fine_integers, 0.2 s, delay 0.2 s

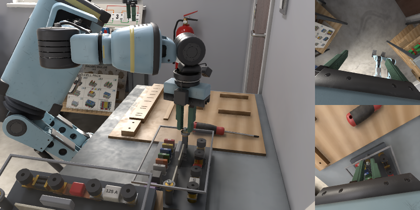R 322 -667 887, 0 0 -100, 69 -72 0, 19. L 418 369 1046, 0 0 -100, 0 -100 0, 110. Base. Camera 31 -1338 1255, 28 88 -39, 95 -30 0
32154,-66740,88715,-29113,-11726,-1,1925,41843,36908,104633,-31416,-15,-9,11000,0,0,0

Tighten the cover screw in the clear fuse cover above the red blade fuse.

32158,-66737,88715,-21204,-23143,29,1925,41832,36905,104642,-31412,-19,-4,11000,2,4,-1
